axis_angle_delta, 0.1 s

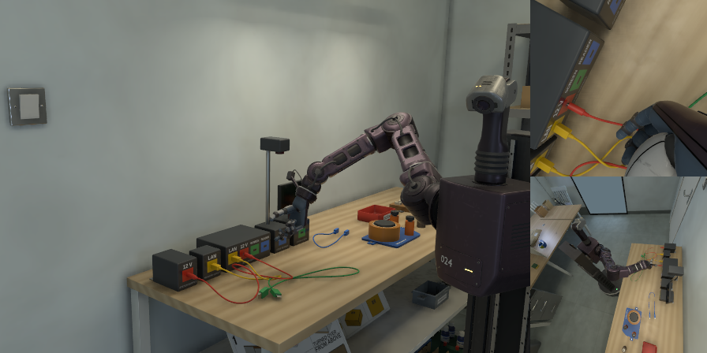R 287 -526 136, 93 11 -36, -34 -15 -93, 44, tips 14 6 105, 15 77 106, 4 48 93, -8 34 56, -17 33 50. Base. Camera 932 765 574, -42 -89 -20, -90 43 1

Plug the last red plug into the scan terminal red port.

position: 0.0 0.0 0.0; gripper: 8.1; thumb: 0.0 -1.6 -0.1; index: 0.5 1.2 -0.1; middle: 0.2 4.1 1.3; little: 0.0 0.0 -0.1
base: 0.0 0.0 0.0
